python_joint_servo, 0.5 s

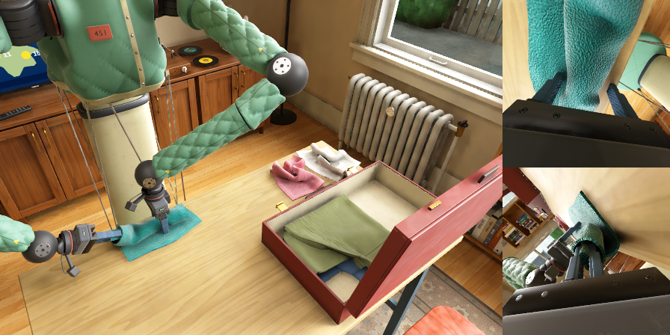R joints 74 61 -134 111 12 29 146, 463 -217 60, 0 93 -37, -46 -33 -82, 11. L joints 79 12 -128 114 60 -59 23, 444 -72 16, 0 0 -100, -100 0 0, 80. Torso joints 843. Base. Camera 1314 -293 939, -64 44 -63, 56 83 1
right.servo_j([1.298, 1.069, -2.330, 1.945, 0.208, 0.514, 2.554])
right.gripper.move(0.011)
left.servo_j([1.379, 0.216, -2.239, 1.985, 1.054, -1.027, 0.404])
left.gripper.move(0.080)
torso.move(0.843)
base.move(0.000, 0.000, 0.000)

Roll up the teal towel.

right.servo_j([1.330, 1.041, -2.383, 1.952, 0.291, 0.508, 2.731])
right.gripper.move(0.007)
left.servo_j([1.378, 0.217, -2.239, 1.983, 1.059, -1.024, 0.399])
